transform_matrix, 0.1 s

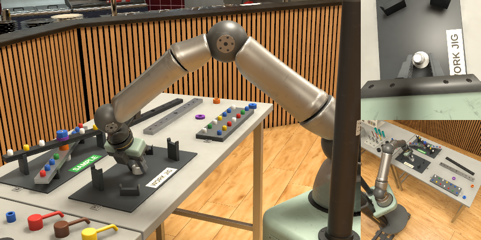R 507 325 825, 25 -47 -85, -88 -47 0, 32. Base. Camera -646 965 1422, 78 -54 -33, -58 -81 -4
matrix: 0.396 -0.884 0.247 0.507 -0.751 -0.467 -0.467 0.325 0.528 0.000 -0.849 0.825; gripper: 0.032
base: 0.000 0.000 0.000

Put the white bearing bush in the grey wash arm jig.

matrix: 0.396 -0.884 0.248 0.507 -0.752 -0.467 -0.466 0.325 0.527 -0.002 -0.850 0.822; gripper: 0.046
